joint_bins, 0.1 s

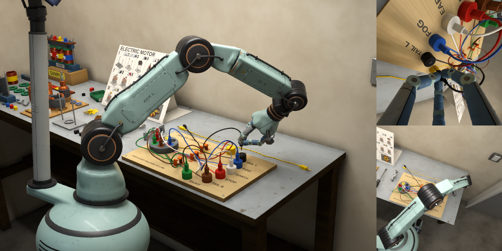R joints 44 39 77 31 93 -156, 394 -244 91, -7 67 -74, -17 72 67, 4, tips 0 -5 145, 12 5 146, -11 4 147. Torso joints 241. Base. Camera -943 -977 782, 75 54 -38, 57 -82 -5

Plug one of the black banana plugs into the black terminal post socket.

128 128 128 128 128 128 0 128 128 128 127 128 127 128 128 128 128 128 128 128
